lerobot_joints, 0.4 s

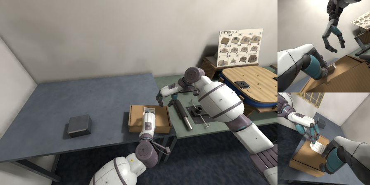R joints 53 34 -37 94 78 -83 -51, 663 -122 152, 0 0 -100, 3 100 0, 25, tips 21 35 154, 30 80 155, 6 81 155. L joints 15 17 -48 117 -59 -60 69, 577 -20 117, 72 3 -70, -69 -6 -72, 0, tips 22 -44 153, 33 -59 154, 8 -61 154. Torso joints 539. Base. Head 5 44. Camera 148 6 741, 72 6 -69, 9 -100 0
{"right_j1.pos": 52.6, "right_j2.pos": 33.6, "right_j3.pos": -37.3, "right_j4.pos": 93.9, "right_j5.pos": 78.1, "right_j6.pos": -83.4, "right_j7.pos": -51.1, "right_grip.pos": 21, "right_thumb_x.pos": 21.4, "right_thumb_y.pos": 34.8, "right_thumb_z.pos": 153.6, "right_index_x.pos": 30.2, "right_index_y.pos": 80.3, "right_index_z.pos": 154.7, "right_middle_x.pos": 6.0, "right_middle_y.pos": 80.9, "right_middle_z.pos": 154.7, "left_j1.pos": 15.1, "left_j2.pos": 17.3, "left_j3.pos": -48.0, "left_j4.pos": 117.3, "left_j5.pos": -59.0, "left_j6.pos": -59.8, "left_j7.pos": 69.4, "left_grip.pos": 0, "left_thumb_x.pos": 21.9, "left_thumb_y.pos": -43.9, "left_thumb_z.pos": 152.6, "left_index_x.pos": 32.7, "left_index_y.pos": -59.4, "left_index_z.pos": 154.0, "left_middle_x.pos": 8.4, "left_middle_y.pos": -61.3, "left_middle_z.pos": 153.9, "t1.pos": 539.2, "forward.pos": 0.0, "left.pos": 0.0, "turn_left.pos": 0.0, "pan.pos": 4.9, "tilt.pos": 44.0}

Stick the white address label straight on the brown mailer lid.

{"right_j1.pos": 52.1, "right_j2.pos": 29.4, "right_j3.pos": -40.4, "right_j4.pos": 97.4, "right_j5.pos": 73.2, "right_j6.pos": -81.7, "right_j7.pos": -44.4, "right_grip.pos": 22, "right_thumb_x.pos": 21.3, "right_thumb_y.pos": 34.5, "right_thumb_z.pos": 153.6, "right_index_x.pos": 30.2, "right_index_y.pos": 80.4, "right_index_z.pos": 154.7, "right_middle_x.pos": 6.0, "right_middle_y.pos": 80.9, "right_middle_z.pos": 154.7, "left_j1.pos": 14.4, "left_j2.pos": 15.4, "left_j3.pos": -47.5, "left_j4.pos": 116.2, "left_j5.pos": -61.3, "left_j6.pos": -60.8, "left_j7.pos": 71.8, "left_grip.pos": 0, "left_thumb_x.pos": 23.1, "left_thumb_y.pos": -52.5, "left_thumb_z.pos": 150.3, "left_index_x.pos": 31.8, "left_index_y.pos": -56.0, "left_index_z.pos": 152.8, "left_middle_x.pos": 8.0, "left_middle_y.pos": -58.0, "left_middle_z.pos": 152.4, "t1.pos": 539.0, "forward.pos": -0.1, "left.pos": 0.0, "turn_left.pos": 0.0, "pan.pos": 4.9, "tilt.pos": 44.0}
